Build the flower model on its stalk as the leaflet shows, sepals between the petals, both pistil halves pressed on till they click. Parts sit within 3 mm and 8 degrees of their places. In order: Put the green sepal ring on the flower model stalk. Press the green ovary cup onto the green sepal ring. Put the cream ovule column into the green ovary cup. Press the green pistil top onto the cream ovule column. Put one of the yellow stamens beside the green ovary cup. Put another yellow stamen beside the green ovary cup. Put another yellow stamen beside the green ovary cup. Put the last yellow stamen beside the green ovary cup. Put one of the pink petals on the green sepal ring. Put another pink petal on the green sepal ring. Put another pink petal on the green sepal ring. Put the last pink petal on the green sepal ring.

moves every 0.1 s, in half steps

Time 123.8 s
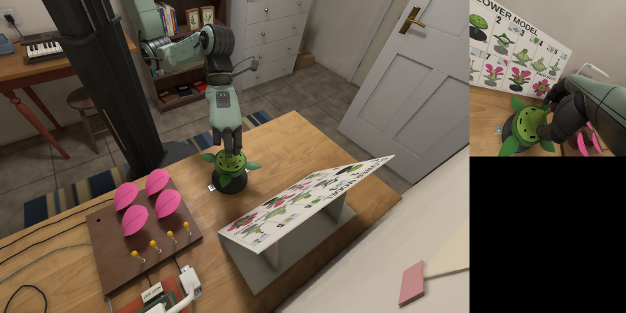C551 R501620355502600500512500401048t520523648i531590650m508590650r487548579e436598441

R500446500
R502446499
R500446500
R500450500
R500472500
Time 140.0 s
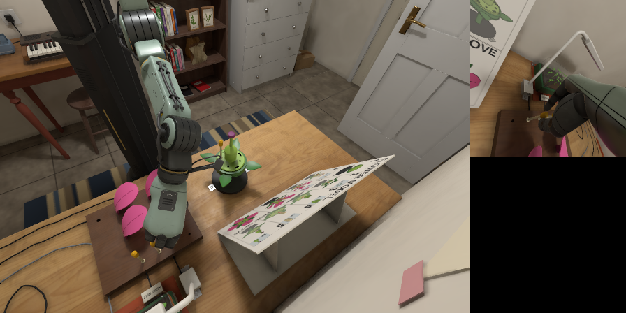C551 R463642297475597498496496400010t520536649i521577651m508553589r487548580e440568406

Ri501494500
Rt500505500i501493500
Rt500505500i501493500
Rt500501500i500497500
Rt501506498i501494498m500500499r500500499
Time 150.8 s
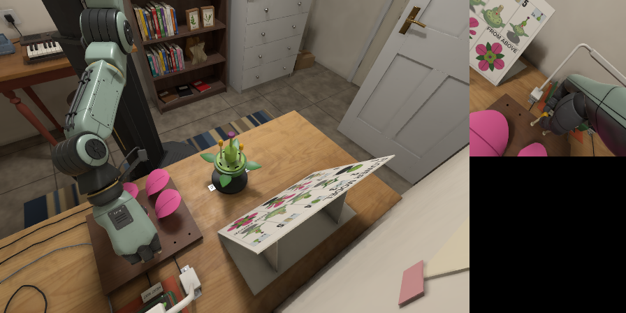C551 R453642291503600496560495420001t519540649i521570651m508552589r487548579e421565397

Rt501503499i501496498
Rt501509497i501491496m500500497r500501498
Rt501515495i502486494m500500496r500500496
Rt501515495i502486495
Rt502515495i503485495m500500496r500500497
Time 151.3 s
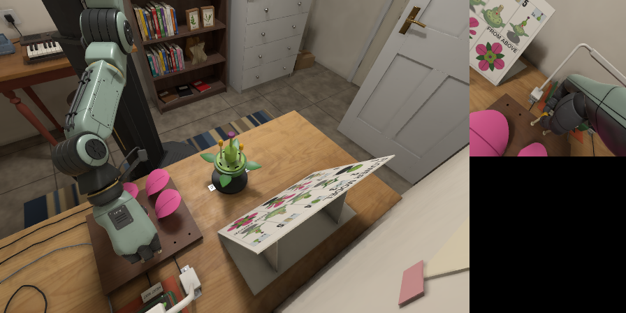C551 R453642291503600496560495420000t519542648i522568650m508552585r487548576e421565397

Rm500500496r500500497
Rm500500496r500500497
Rm500500496r500500497
Rm500500496r500501497
R500500500
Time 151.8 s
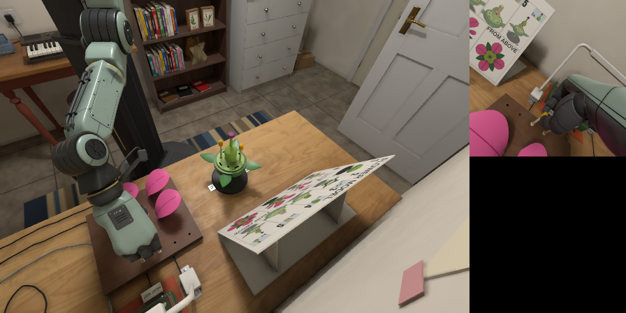C551 R453642291503600496560495420000t519542648i523568650m508553579r487549571e421565397

R500490500m500501497r500501497
R500478500
R500466500
R504460505499498498500m500501499r500502499
R522456525499490498500
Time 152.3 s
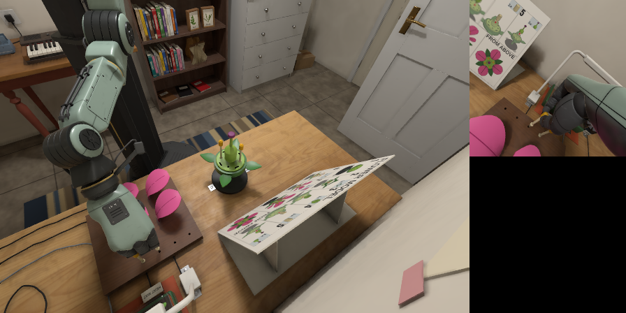C551 R454634291503600495560494421000t519542648i523568650m508554576r487550568e421567400

R542458549500482500500
R555458563501478502500
R561462567503476501500
R562464568502476499500
R562464568502474499500t503514496r499500499
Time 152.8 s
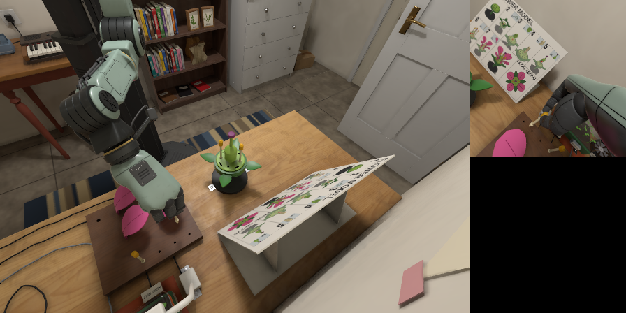C551 R468623308504600496575494434000t519542648i523568650m508554576r487552568e424574411

R562464568502474499500
R562462568504474498500
R563464570504474498500
R564464568502474499500
R562464568503474501500
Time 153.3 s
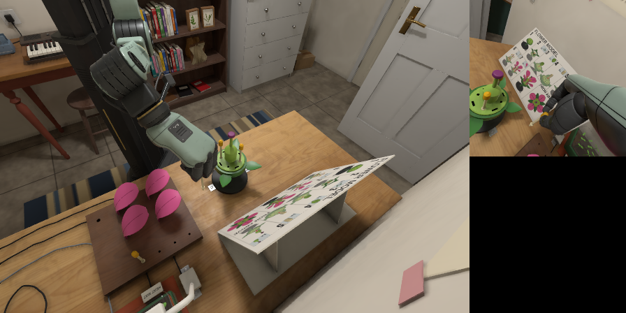C551 R482613325505600497587494451000t520542648i523568650m508554576r486552567e428578418

R562464568503474501500
R562466568502476499500
R559476567502478499500t504515495
R539504552502484499500
R519532533
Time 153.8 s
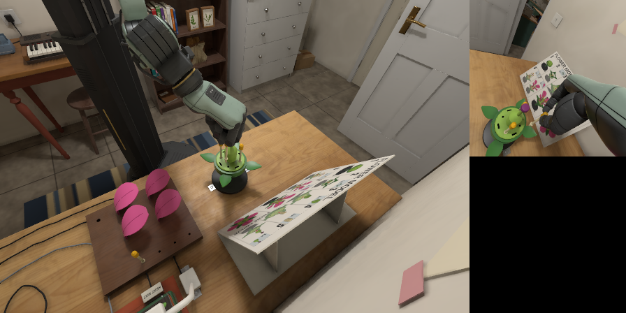C551 R499605344504600498596495472000t520542648i523568650m508554576r486552567e433579423

R506546517
R502546508
R502530504
hold
R501502502
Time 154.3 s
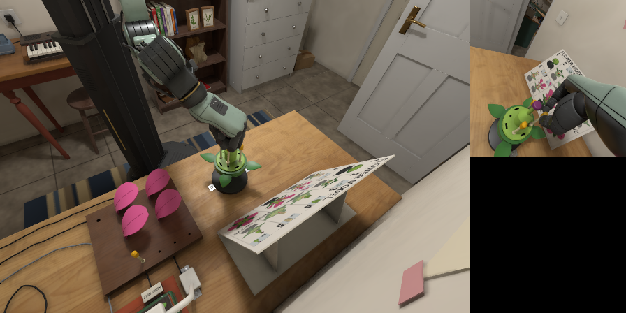C551 R500614347505600499596495473000t520542648i523568650m508554576r486552567e432581426

hold
hold
hold
R502504499
R504508498498500501500
R504510498
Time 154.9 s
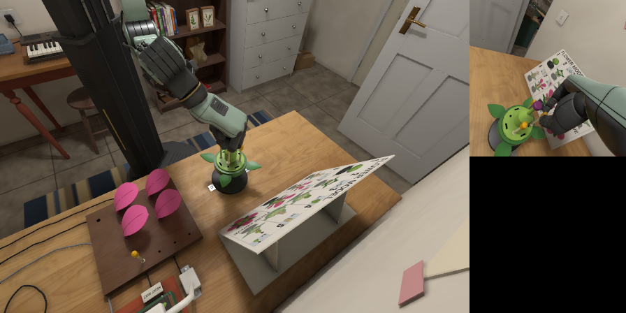C551 R500614347505600499596495473000t520542648i523568650m508554576r486552567e432581427

R503512501
R500514500
R498514501
R498512501
R500514500
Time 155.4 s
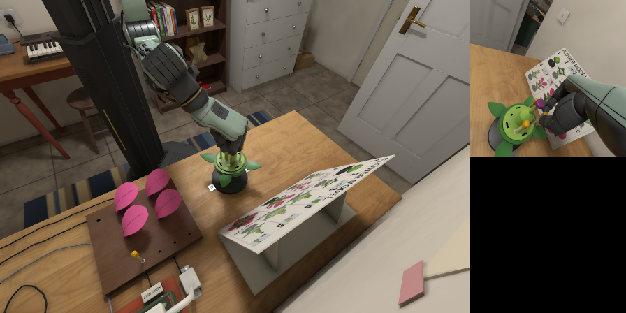C551 R500617347505600498596495473000t520542648i523568650m508554576r486552567e431581427

R500514500
R500512500
hold
hold
Rt503512496i501487495
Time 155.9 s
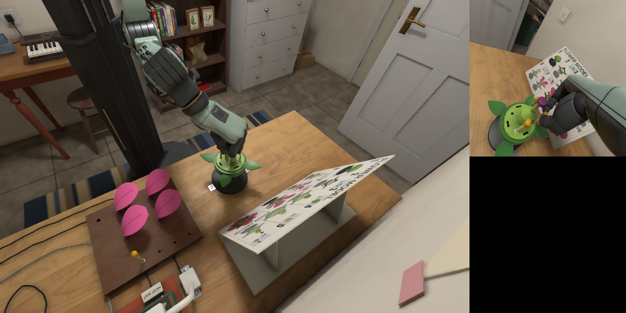C551 R500619347505600498596495473000t520542648i523568650m508554576r486552567e431581428

Rt501505499i500495499
Rt500499500i501500500
Ri501501500
hold
Rt500499500i500501500
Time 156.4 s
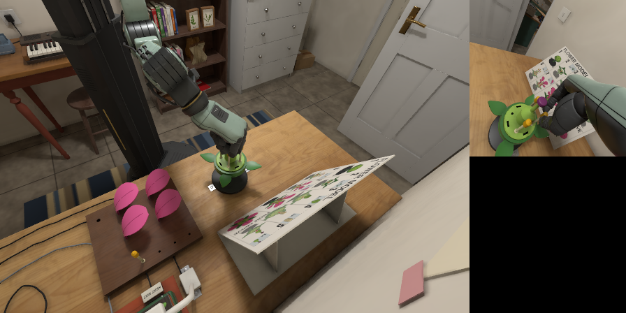C551 R500619347505600498596495473003t520540649i523570651m508554576r486552567e431581428

Rt500498500i499502500
Rt500494500i499507500m500499503r500499502
Ri498507499m500498508r500499506
Rt500497500i499504499m500499505
R501500502t499500500i499501500m500499508r501499506
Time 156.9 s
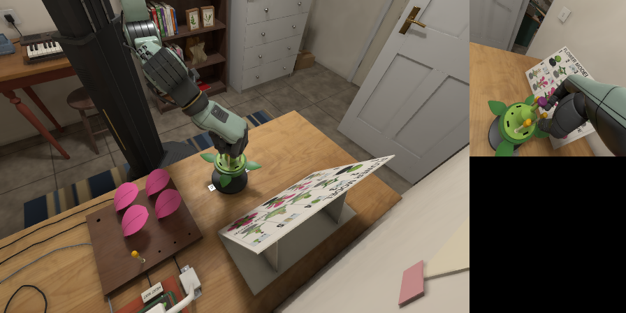C551 R500619347505600498596495473010t520535649i521576650m508553582r486550573e431581428

R500478500m499500506r501499506
R496454495i499500500m499500506r501499506
R473464470496504502500r500499505
R447492443495508502500m500500502
R431512426493510503500
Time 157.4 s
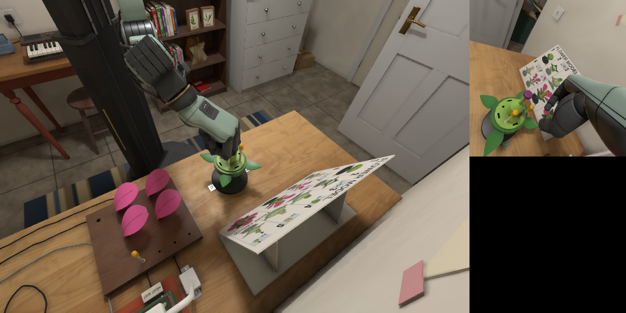C551 R492613338503600495595495469010t519536649i521577650m508552589r487549580e431580424

R427520421491512504500
R428522423491512504500
R428522425491512504500
R430522424491512504500
R429520422491510504500
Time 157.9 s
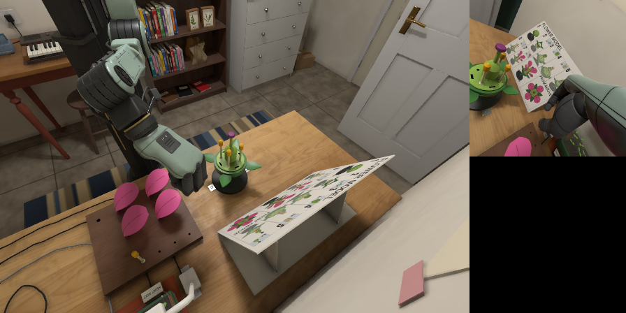C551 R475618319500599488592495460010t519536649i521577650m508552589r487549580e426577416

R428520423492510506500
R428522423490512507500
R429522422489512505500
R429520422489512505500
R428522423490512507500
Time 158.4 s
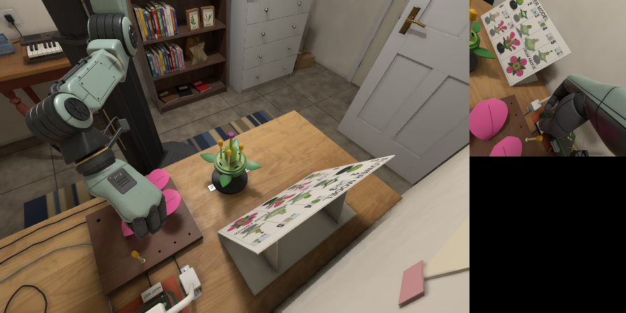C551 R453624295493598480587496450010t519536649i521577650m508552589r487549580e421570404

R431526426492510506500
R453536449493508503500
R478546477
R497536497
hold
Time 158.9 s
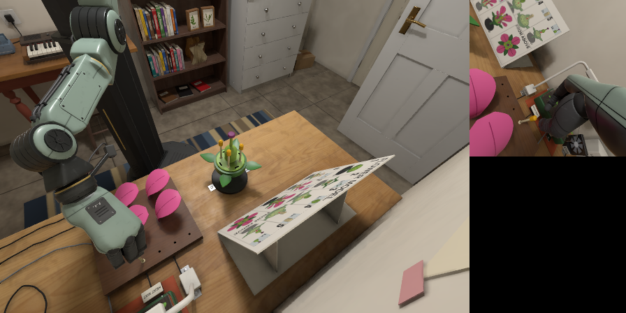C551 R444632285490597478584496446010t519536649i521577650m508552589r487549580e418564395

R503504501
hold
R499502498
hold
hold
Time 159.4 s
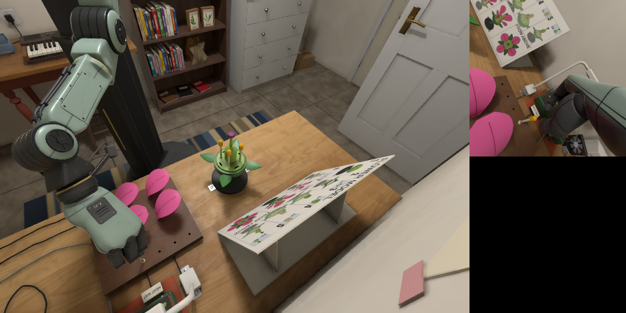C551 R444632285490597477584496446010t519536649i521577650m508552589r487549580e418564395

R501518502
R501540502
R500548500
R502544499
R500528500
